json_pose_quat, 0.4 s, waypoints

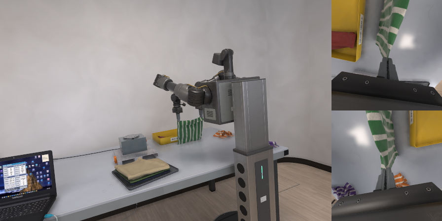R 557 -77 240, 0 0 -100, 100 0 0, 3. L 558 161 241, 0 0 -100, -100 0 0, 3. Base. Camera -989 899 545, 92 -37 -12, -38 -92 -11
{"right": {"position": [0.557, -0.077, 0.240], "rotation": [0.000, 0.705, 0.709, 0.000], "gripper": 0.003}, "left": {"position": [0.558, 0.161, 0.241], "rotation": [0.002, 0.707, -0.707, 0.000], "gripper": 0.003}, "base": [0.000, 0.000, 0.000]}

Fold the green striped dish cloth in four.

{"right": {"position": [0.506, -0.078, 0.196], "rotation": [0.000, 0.706, 0.708, 0.000], "gripper": 0.004}, "left": {"position": [0.507, 0.161, 0.197], "rotation": [0.001, 0.709, -0.706, 0.001], "gripper": 0.006}, "base": [0.000, 0.000, -0.001]}
